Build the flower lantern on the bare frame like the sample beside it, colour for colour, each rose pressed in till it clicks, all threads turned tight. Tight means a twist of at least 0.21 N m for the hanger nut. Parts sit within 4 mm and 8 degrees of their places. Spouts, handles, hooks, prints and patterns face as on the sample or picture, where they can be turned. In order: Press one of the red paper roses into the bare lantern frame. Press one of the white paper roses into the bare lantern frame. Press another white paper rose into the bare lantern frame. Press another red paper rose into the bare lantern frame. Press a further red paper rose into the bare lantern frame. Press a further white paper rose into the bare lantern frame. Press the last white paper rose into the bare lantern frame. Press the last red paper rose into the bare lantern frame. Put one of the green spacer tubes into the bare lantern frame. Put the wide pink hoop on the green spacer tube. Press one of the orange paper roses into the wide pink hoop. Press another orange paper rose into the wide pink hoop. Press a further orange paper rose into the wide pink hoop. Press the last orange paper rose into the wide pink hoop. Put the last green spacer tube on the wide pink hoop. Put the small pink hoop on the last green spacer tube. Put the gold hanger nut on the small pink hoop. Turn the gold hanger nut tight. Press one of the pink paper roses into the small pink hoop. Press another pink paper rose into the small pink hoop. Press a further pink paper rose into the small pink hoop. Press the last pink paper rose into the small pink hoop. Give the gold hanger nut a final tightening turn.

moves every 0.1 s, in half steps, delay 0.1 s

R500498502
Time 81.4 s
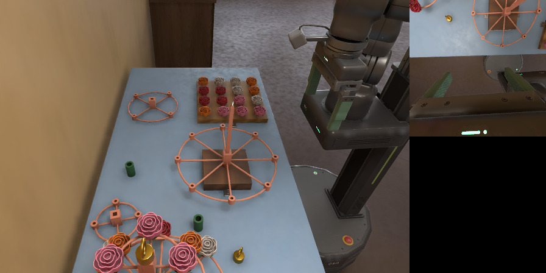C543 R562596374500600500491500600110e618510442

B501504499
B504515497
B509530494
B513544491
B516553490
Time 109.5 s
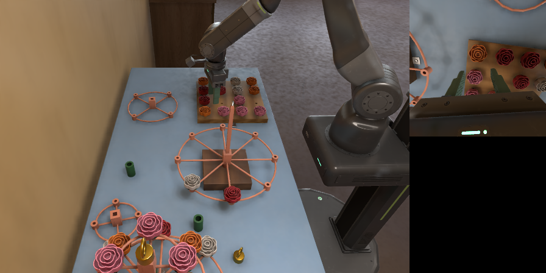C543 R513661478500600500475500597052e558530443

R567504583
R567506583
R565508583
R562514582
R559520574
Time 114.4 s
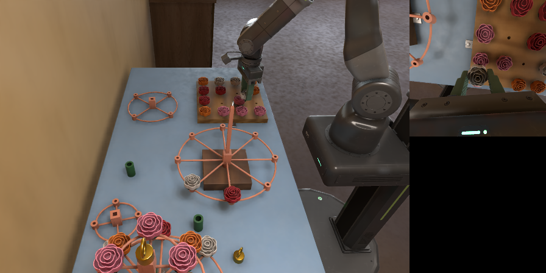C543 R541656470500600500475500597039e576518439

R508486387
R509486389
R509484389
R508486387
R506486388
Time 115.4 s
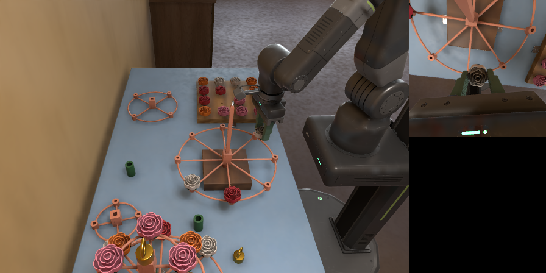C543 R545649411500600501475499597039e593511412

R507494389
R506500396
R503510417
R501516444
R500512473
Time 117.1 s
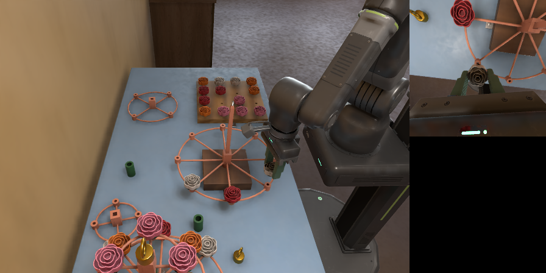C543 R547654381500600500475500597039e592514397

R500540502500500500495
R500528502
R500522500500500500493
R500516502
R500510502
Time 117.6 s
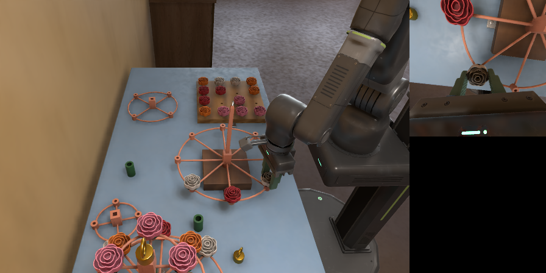C543 R547663380500600500475500597041e583519390

R500512502
R500516502
R500522502
R499526502
hold
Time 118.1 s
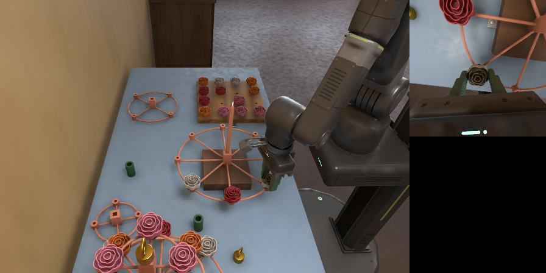C543 R547665380500600500475500597042e581520389

hold
R499514502
R499502502502500501510
R499500502
hold
hold
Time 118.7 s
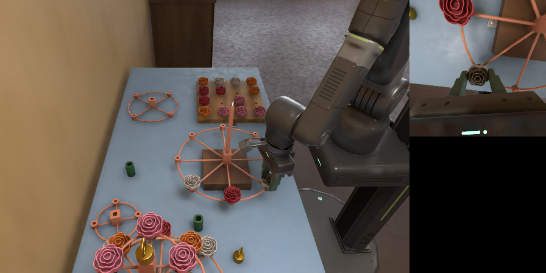C543 R547665380500600500475500597042e582520389

hold
hold
R502494501500500500500
R502472501
R502452510
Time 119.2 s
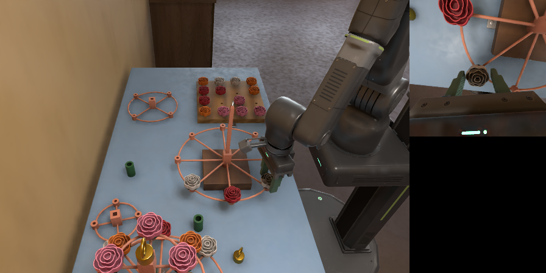C543 R547664380500600500475500597052e582520389

R505462546
R506486587
R503500610
R500504613
R492506613
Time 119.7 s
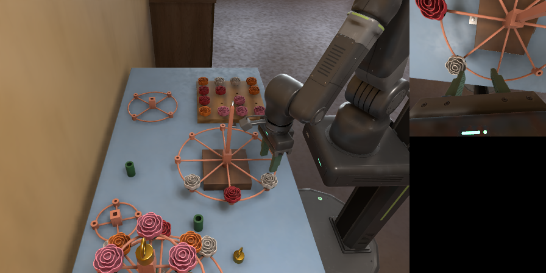C543 R548658396500600500475500597052e586515401

R485506612
R477506612
R471506612
R464506609
R457506605
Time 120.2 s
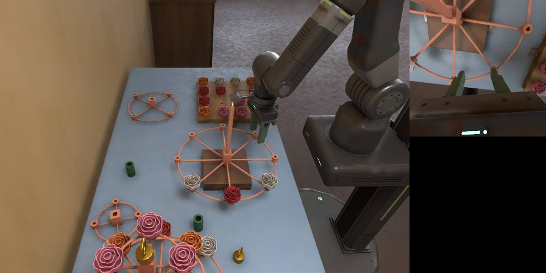C543 R543659425500600500475500597052e579516415

R448504603
R443506600
R441506598
R439506597
R438504595
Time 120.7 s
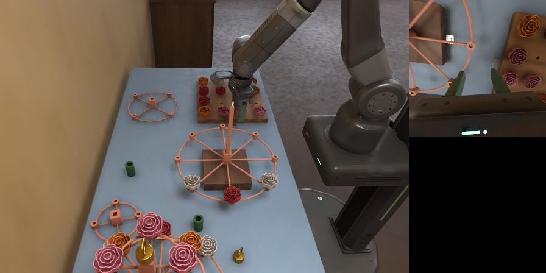C543 R529661452500600500475500597052e568521430

R438506595
R438508595
R440510592
R443514589
R446520585
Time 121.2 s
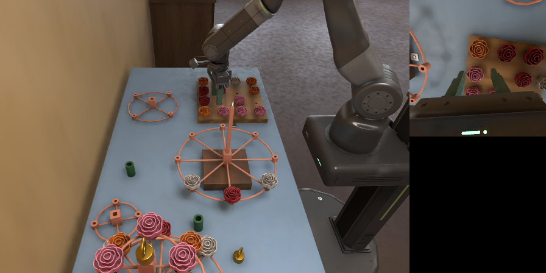C543 R512663478500600500475500597052e558530445

R459528563
R476530539
R490518517
hold
hold
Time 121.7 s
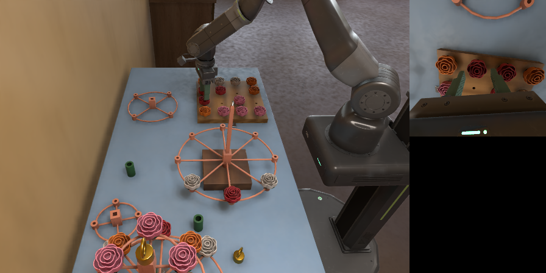C543 R503669493500600500475500597052e549540454

hold
hold
hold
R503498495
hold
hold
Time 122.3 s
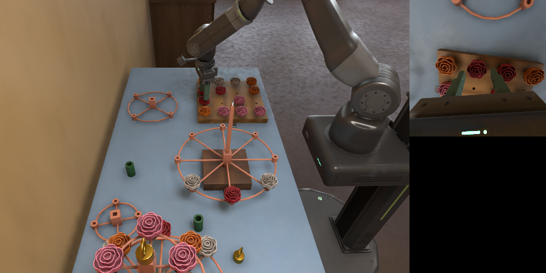C543 R503669492500600500475500597052e549540454

R501496498
hold
hold
R501516498500500500497
R503532497
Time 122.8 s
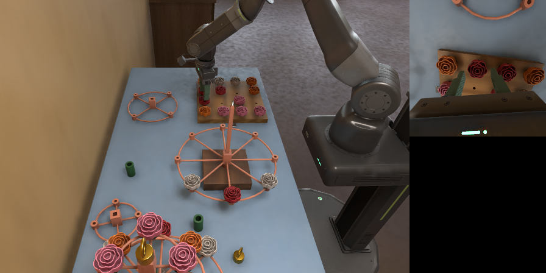C543 R503669492500600500475500597052e550540454

R503534497
R502526500
R502516500500500500497
R501510498
R501502498500500500497
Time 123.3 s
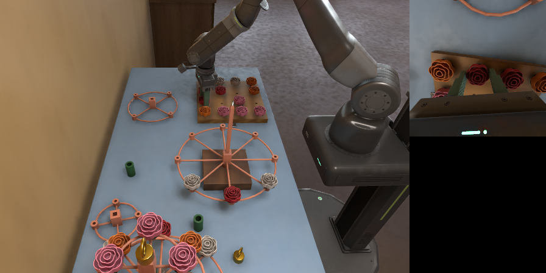C543 R503677492500600500475500597046e546544455

hold
R502498500500500500497
hold
hold
R501498498500500500497
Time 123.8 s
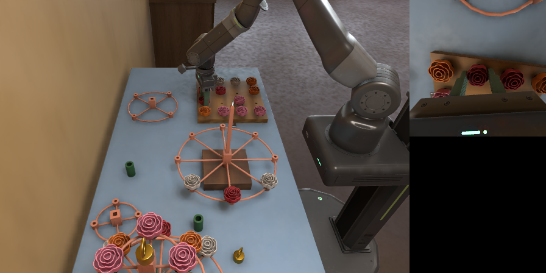C543 R503677492500600500475500597041e546545455

hold
hold
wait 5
R501472498
R501446496
R496428476
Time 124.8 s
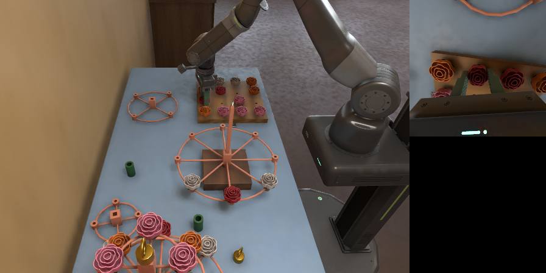C543 R503675492500600500475500597039e547544455

R490428451
R482440424
R478458407
R478470398
R478474396
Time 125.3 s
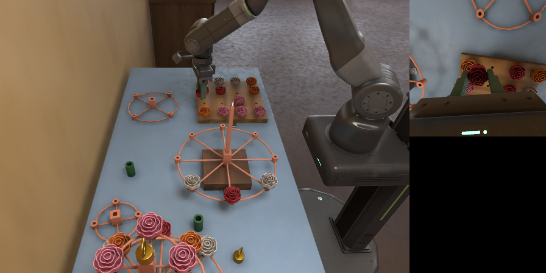C543 R499659477500600500475500597039e553533443

R478476396
R476480397
R476480397
R476480397
R476480397
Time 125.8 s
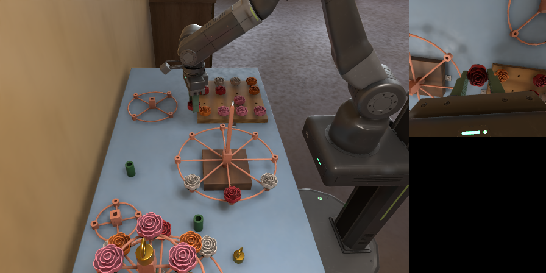C543 R493654450500600500475500597039e555530428

R476480397
R478482396
R476484399
R477488401
R477494405
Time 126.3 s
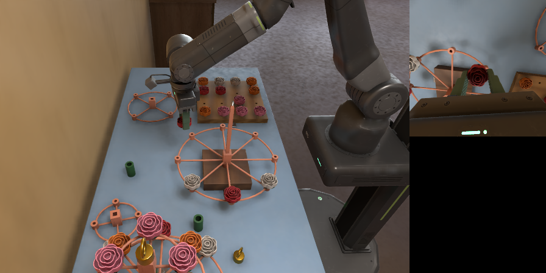C543 R486649422501600500475500597039e555529414

R484506426
R490514451
R495510479
hold
R502498501
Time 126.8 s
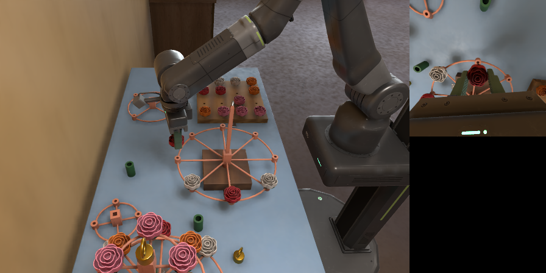C543 R482650405501600500475500597039e553533406

hold
hold
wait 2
R503498503
hold
hold
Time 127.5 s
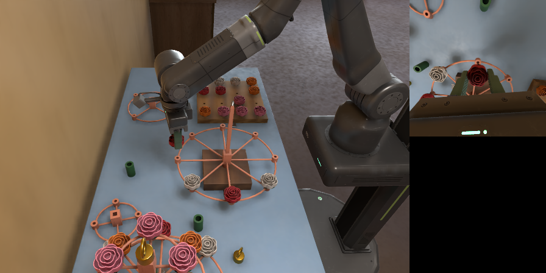C543 R482650405500600500475500597039e553532406

hold
R500526502500500502500
R500552502
R500554500
R500538500500500500494
R502528500
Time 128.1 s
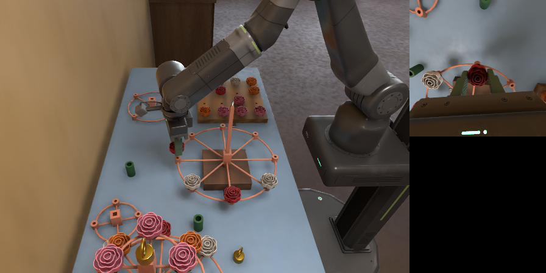C543 R482659405500600500475500597039e549536405

R502522501
R502514501
R502510501
R502514500
R502518501
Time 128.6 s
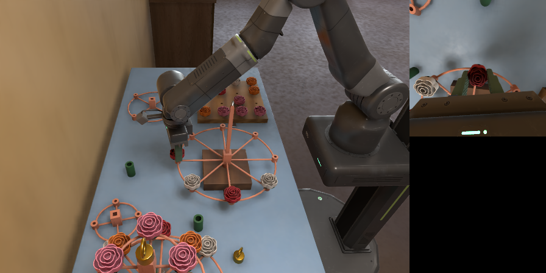C543 R482664405500600500475500597037e546539404

R502526501
R500532502
R500534502
hold
hold
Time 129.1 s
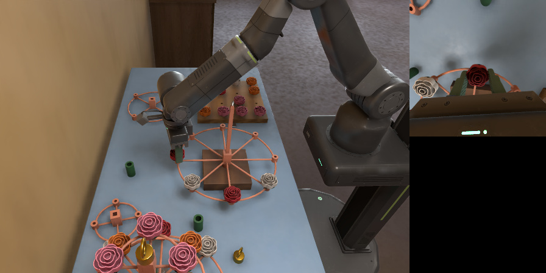C543 R482665405500600500474500597042e546539404

R500518502
R500504502500500500510
R502500501
hold
hold
R502494501
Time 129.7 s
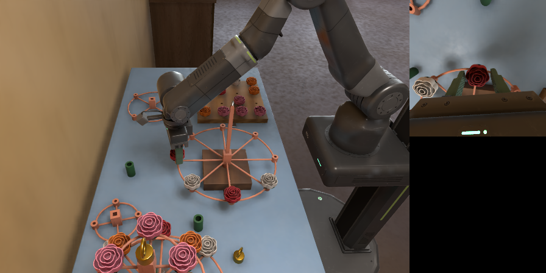C543 R482665405500600500475500597052e546539404

R502470501
R504450507
R516460543
R532486583
R539502604
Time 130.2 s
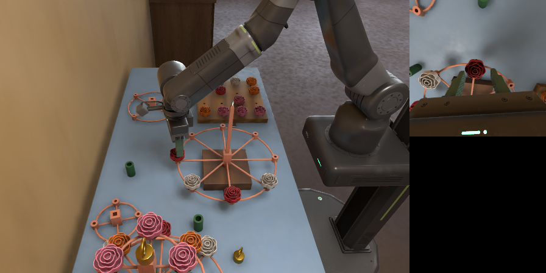C543 R483658409500600500474500597052e550535407

R541504605
R541504605
R542504607
R540506608
R539506606
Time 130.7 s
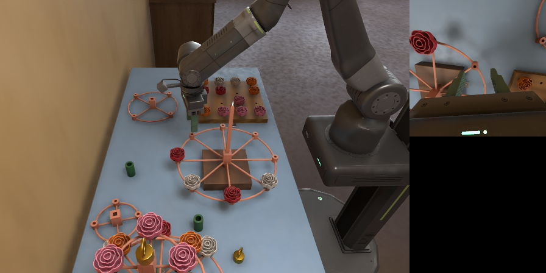C543 R493659437500600500475500597052e553531422

R541506605
R541504605
R541504605
R541504605
R541504605
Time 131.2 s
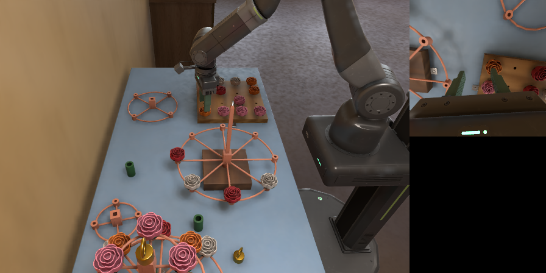C543 R504660466500600499474500597052e556530437

R539506604
R539508604
R541510603
R540514601
R537520594
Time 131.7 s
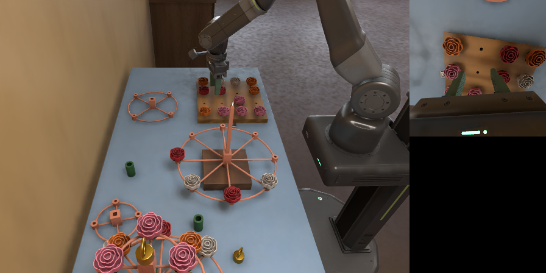C543 R514663494500600499474500597052e558533454

R527528570
R518528543
R510518518
hold
hold
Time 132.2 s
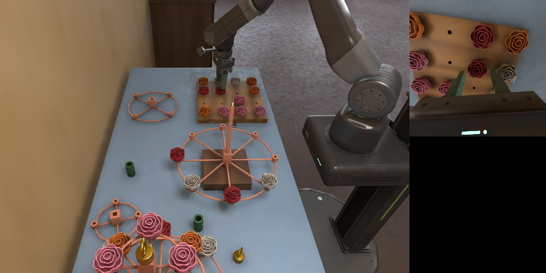C543 R520669511500600500474500597052e558539465

hold
hold
hold
R501498496
hold
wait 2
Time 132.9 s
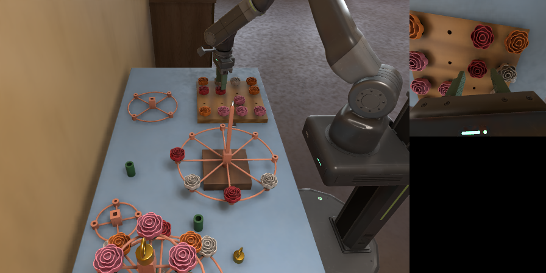C543 R520669510500600500475500597052e558539465

R501516498500500500497
R501532498
R501534498
R501526498
R501516498
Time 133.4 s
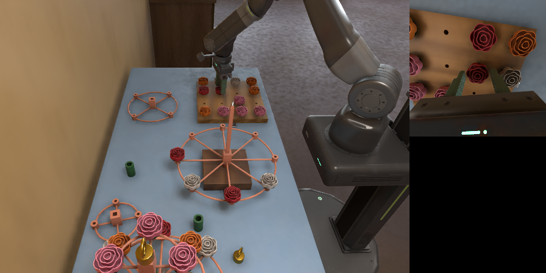C543 R520675510500600500475500597052e555542467

R501508498
hold
R502500500500500500497
R502500500
R501500498500500500497
